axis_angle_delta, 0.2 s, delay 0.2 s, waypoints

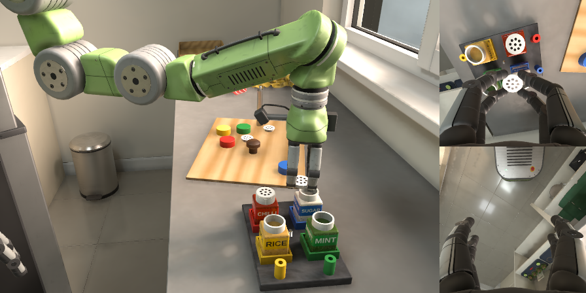R 383 -68 137, 0 0 -100, 0 100 0, 126, tips 18 -74 147, 18 74 147, -18 74 147, -18 -74 147. L 507 473 135, -1 0 -100, -64 77 0, 15, tips 19 15 146, 18 -16 146, -18 -17 146, -18 17 146. Base. Camera 869 -15 508, -69 56 -46, 64 77 -2

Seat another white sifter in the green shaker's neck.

right position: 0.0 0.0 0.0; rotation: 0.98 -0.21 0.05 0.1
left position: 6.5 -1.6 -1.5; rotation: -0.13 -0.99 0.04 0.4; gripper: 0.1; thumb: 0.0 -0.2 -0.1; index: 0.0 0.4 -0.1; middle: 0.0 0.5 -0.2; ring: 0.0 -0.5 -0.2
base: 0.0 0.0 -0.1
